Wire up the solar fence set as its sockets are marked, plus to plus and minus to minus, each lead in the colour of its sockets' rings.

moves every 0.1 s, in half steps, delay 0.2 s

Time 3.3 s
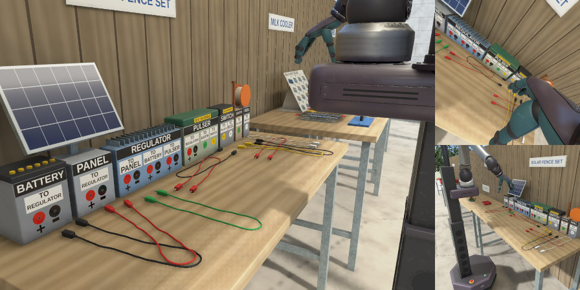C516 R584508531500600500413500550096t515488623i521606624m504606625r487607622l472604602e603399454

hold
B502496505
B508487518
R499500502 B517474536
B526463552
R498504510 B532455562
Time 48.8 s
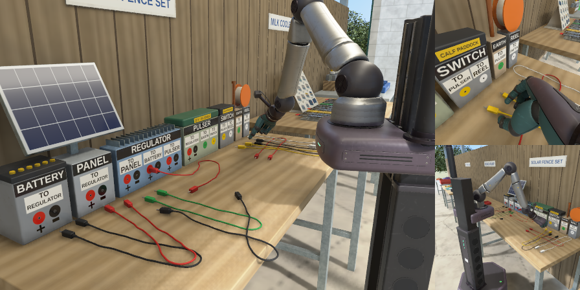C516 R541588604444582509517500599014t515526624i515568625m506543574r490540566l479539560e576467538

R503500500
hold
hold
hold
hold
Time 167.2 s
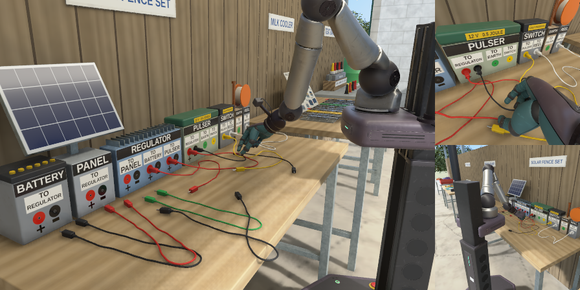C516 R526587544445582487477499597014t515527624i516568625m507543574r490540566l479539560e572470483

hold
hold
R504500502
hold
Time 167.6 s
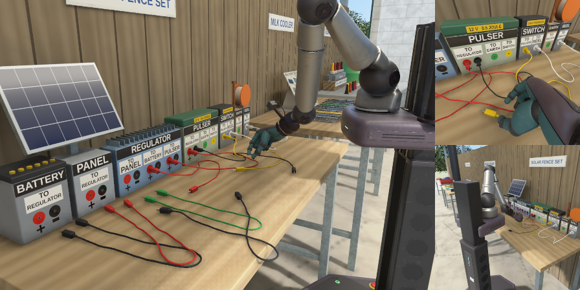C516 R536589541445582482469500595014t515527624i516568625m507543574r490540566l479539560e569471485

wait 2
R488504494
R473512488
R455526479500498500500
R449540477
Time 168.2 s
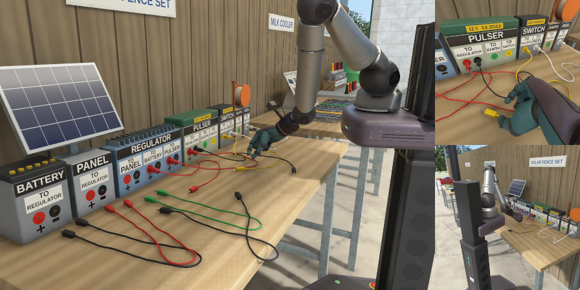C516 R535590540445582482470500595014t515527624i516568625m507543574r490540566l479539560e569472485

R461550483
R477552490
R495540497
R500526500e488530489
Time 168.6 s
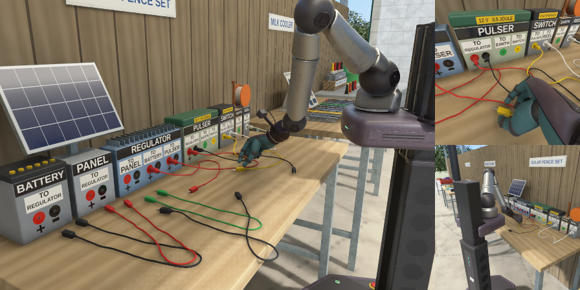C516 R527597537445582482469500595014t515527624i516568625m507543574r490540566l479539560e567477481

hold
hold
hold
Rt500499501
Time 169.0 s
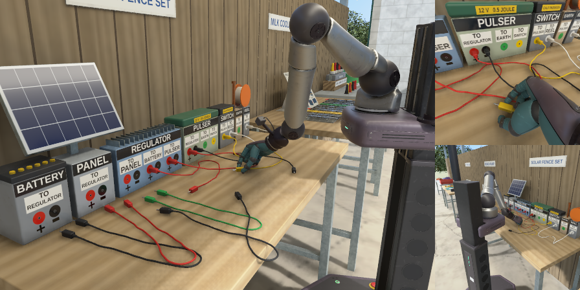C516 R526601536445582482469500595014t515527624i516568625m507543574r490540566l479539560e564483480

R502500503t500503500i500496500
R501500507t500504500
R499500511t500505500i500495500
R499500511i500495500
Rt499504500i500495500
Rt499504500i500495500
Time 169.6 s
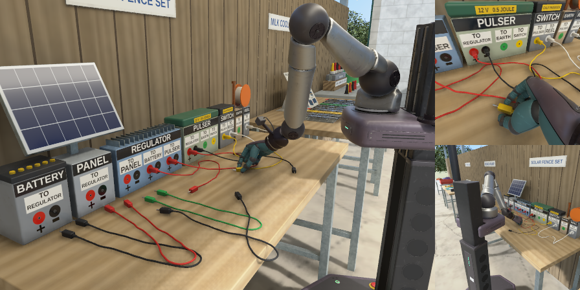C516 R526601537445582482469500595010t516529624i516564625m507543574r490540566l479539560e564483481

Rt499505500i500495500
Rt499502499i500498499
R501498502t500509497i502492497m500500499r500500499l500500499
R501486502t501516494i503485494m500500497r500500497l500500497
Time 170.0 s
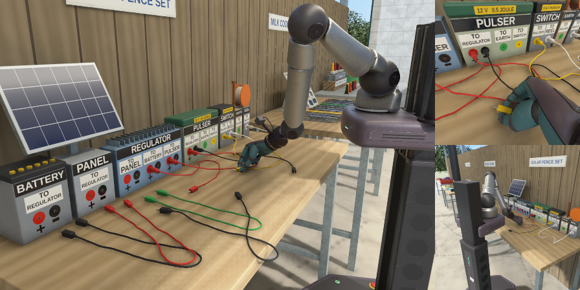C516 R526601538445582482469500595004t516532625i516559626m507543574r490540566l479539560e563483481

R501470504500502500500t500514495i502487495l501500497
R500450510500508500500t500508498i501492497m500500497r500500497
R499436518500518500500m500500497r500500497l501501497
R496428531500530500500t501508498m500500497
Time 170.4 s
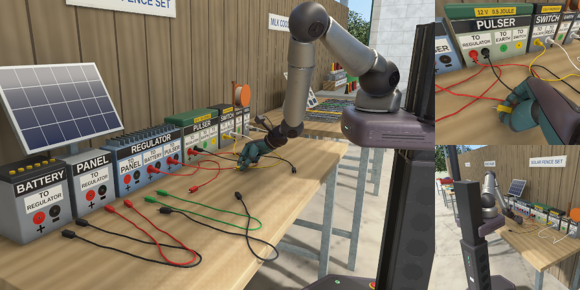C516 R526600538445582482469500595001t516534624i516558625m507543571r490540563l479539557e564481482

R495428545500538500500m500500497r500500497l500500498e556454468
R493440562500544500500m500500497r500501497l500500498
R490456574500546500500t502511497i501490497m500500497l500500498
R488474584500546500500t502509498i501492498m500500497r500501498l500501498
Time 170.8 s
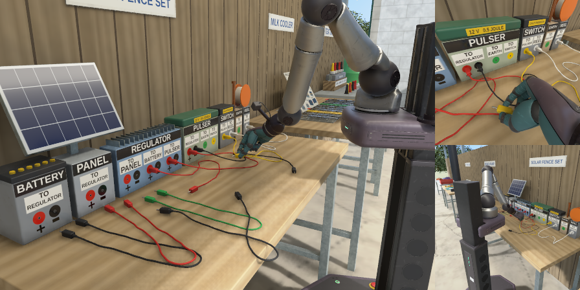C516 R525588543443582490483500599002t515533624i516558625m507543568r490540560l479540555e572471480

R486488588500546500500r500501498
R485494591500546500500m500501498l500501499
R485498591500546500500t501508497r499501499l500501499
R485498591500546500500i501491497r499501499
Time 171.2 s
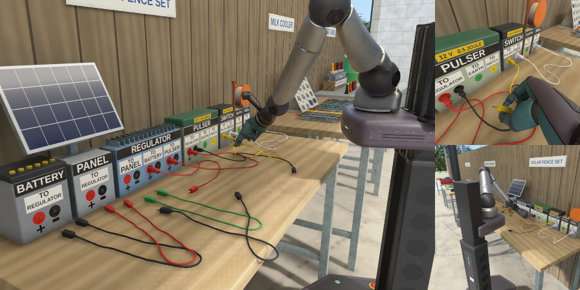C516 R523583555443582504507500600002t516534624i516558626m507544565r490541558l479540552e574475474

R482500591500544500500
R481506592500542500500
R477516590500538500500
R468534576500526500500
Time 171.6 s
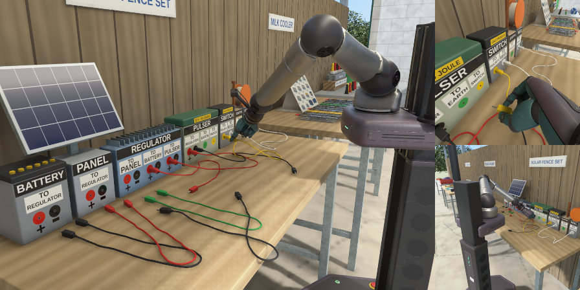C516 R520583572447582520536500593003t516534624i516558626m507545563r490542556l478541551e568494467

R462548558t501509498r500501500
R461542538t500508498
R469526525501502502500
R483508514t501508498
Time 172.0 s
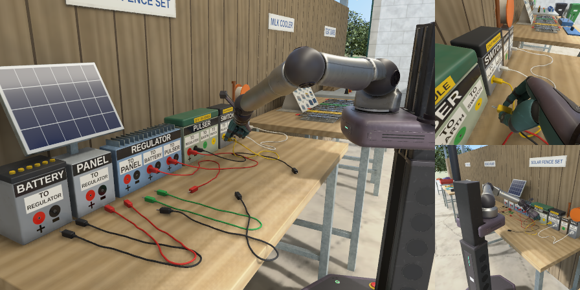C516 R514587586451582529552500586003t516534624i516558625m507545563r490542556l478541551e560512472

hold
R500498503
hold
hold
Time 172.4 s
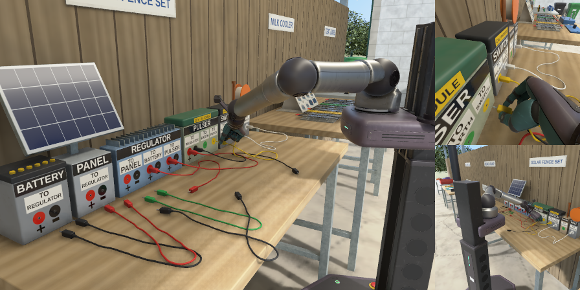C516 R510591589451582530553500585003t516534624i516558625m507545563r490543556l478541551e557517475

R497498505498496497500
R490498510496492495500
R486498511496494495500
R487498510498496497500
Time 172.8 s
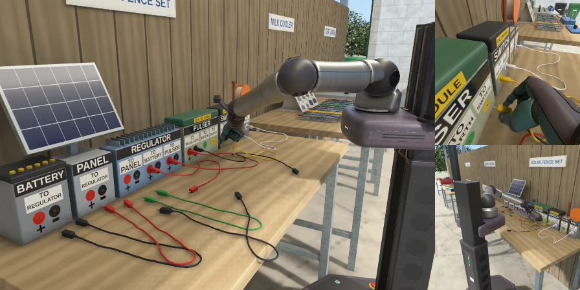C516 R510591589451582530552500585003t516534624i516558625m507545563r490543556l478541551e557516475

R488498507
R493498508
R495498507
hold
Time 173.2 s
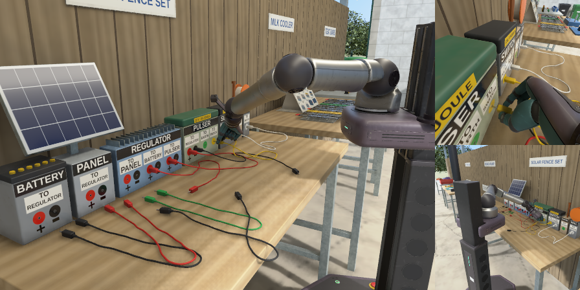C516 R507591591452584527550500587003t516534624i516558625m507545563r490543556l478541551e556514478

hold
hold
R497498502t501512496i502488495
R491498505t502516495i503484494
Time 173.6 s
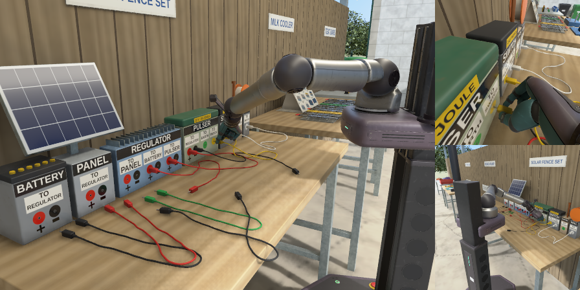C516 R507591591452584527550500587003t516534624i516558625m507545563r490543556l478541551e555515479

R487498506t502519493i503482492
R483498508t503521492i504479491
R483498508t503524490i504476489
R481498508t504526489i505474487
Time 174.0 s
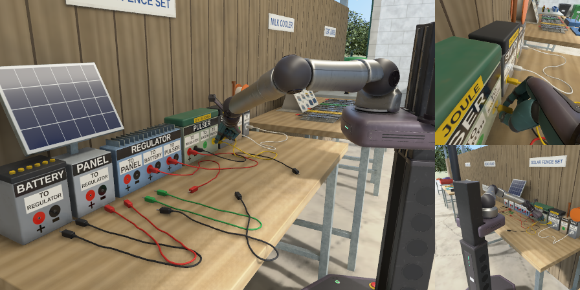C516 R505590592453584527550500587002t515535624i516558625m507545563r490543556l478541551e555515479

R479498509
R478498507t506525490i504473487
R482498506i505474488
hold
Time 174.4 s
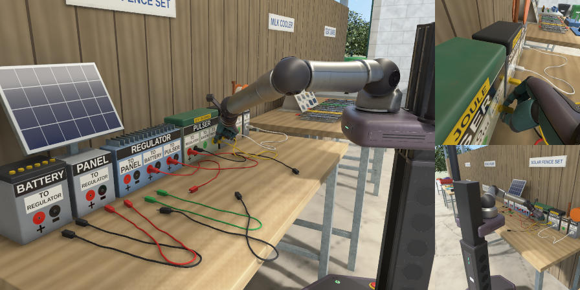C516 R504590593453584527550500586001t513536623i516558625m507545563r490543556l478541551e554516481

Rt508525489i505474487
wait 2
R496498501t505513496i502486495
R502496499t500499500i500499500
R508496497t500497500i500502500
R512494496t500496500i500503500
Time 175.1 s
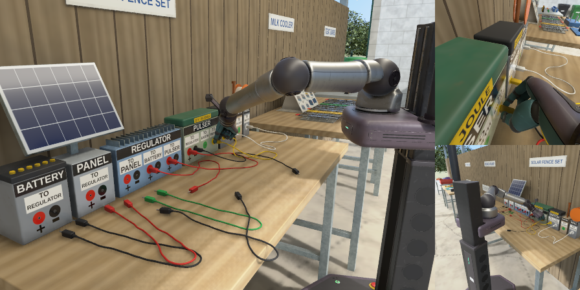C516 R503590593453584527550500586001t512536623i516559625m507545563r490543556l478541551e554517481

R515492493t501493500i500506499m500500502r500499502l500499501
R515488493t502494501i499507500m500497504r500498504l500499504
R515482493i499504500m500499507r500499503l500499503
R518474491m499500504r500499506l501499505
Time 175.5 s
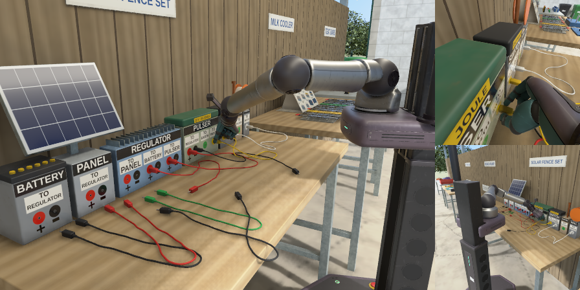C516 R504590592452584527550500587008t512531623i516563625m507545563r490543557l478541551e555515480

R534460473t501499500m499501505l501499504
R551450452m500499503r500499505l501499504
R564454429m500499503r500500502
R571464416m500500502r500500502
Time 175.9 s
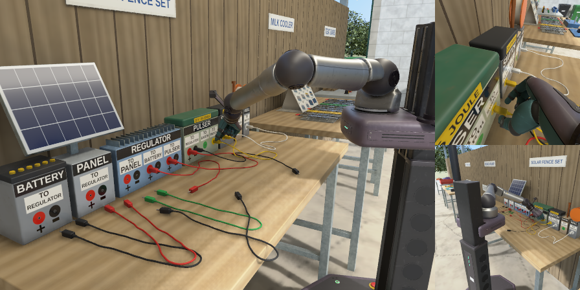C516 R506587590452584527550500587014t514527624i515568625m506543569r490541562l478540556e557511477

R572478407r500500501
R572484407
R564488413m500501501
R556490425
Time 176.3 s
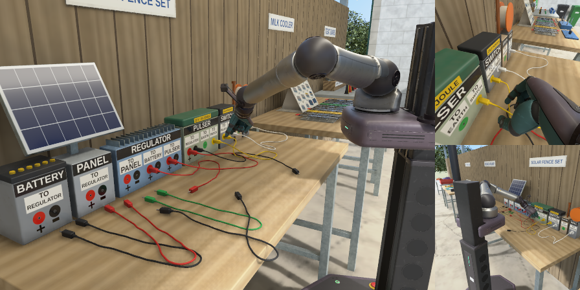C516 R518579576452584527550500587014t514526624i515568625m506542573r490540566l479539559e568504464

R542494446m500501501
R530496464
R516498482
hold
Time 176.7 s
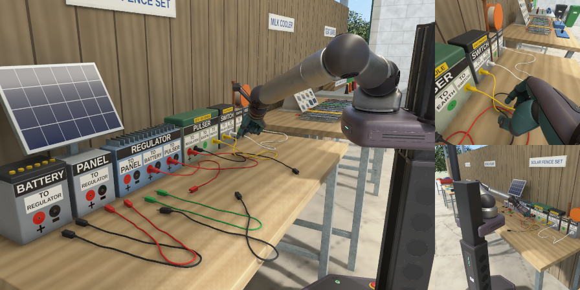C516 R528577562452584527550500587014t514526624i515568625m506543574r490540566l479539559e581503452

hold
hold
R501498502 B500501500
B502505500
B506512500
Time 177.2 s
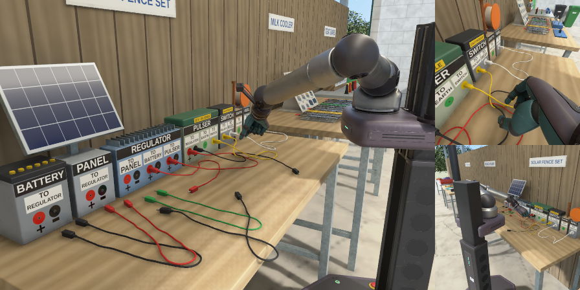C516 R530577560452584527550500587014t514526624i515568625m506543574r490540566l479539559e584503450

B512522500
B516531500
B520539500
B523546500
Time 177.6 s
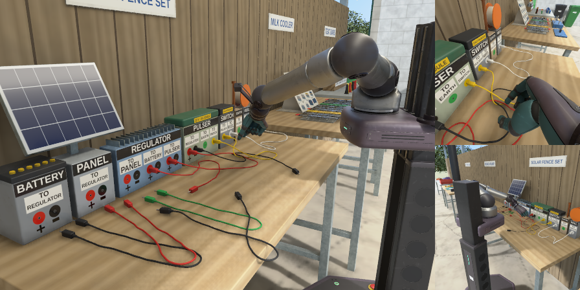C516 R527577556452584527550501587014t514526624i515568625m506543574r490540566l479539559e581503446

B526552500
B529556500
B531559500
B532562500
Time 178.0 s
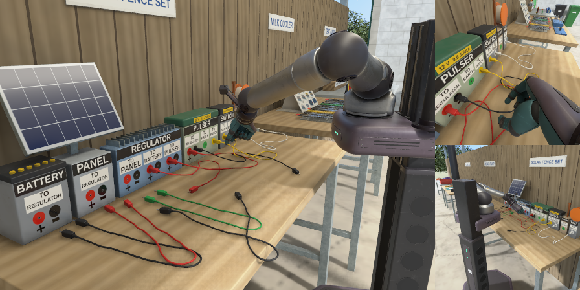C516 R514577539452584527550500587014t514526624i515568625m506543574r490540566l479539559e568503429

B532563500
B532562500
B531560500
B529557500
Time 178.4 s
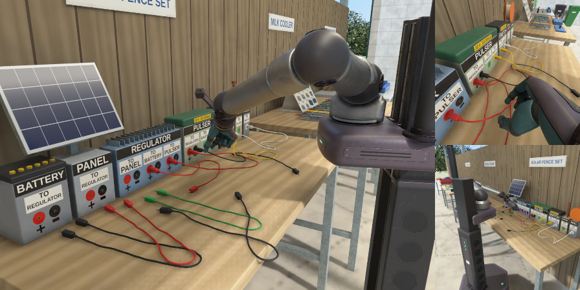C516 R496577516452584527550500587014t514526624i515568625m506543574r490540566l479539559e551503406

B526553500
B523547500
B520540500
B517532500
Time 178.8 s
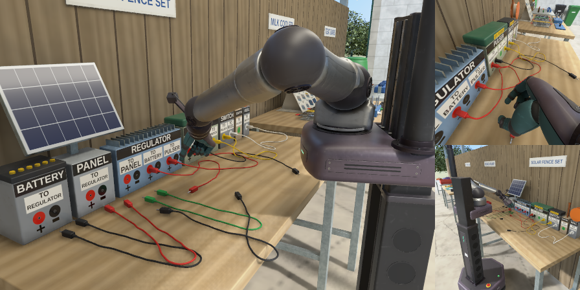C516 R479577494452584527550500587014t514526624i515568625m506543574r490540566l479539559e534503385

B513524500
B508515500
hold
hold
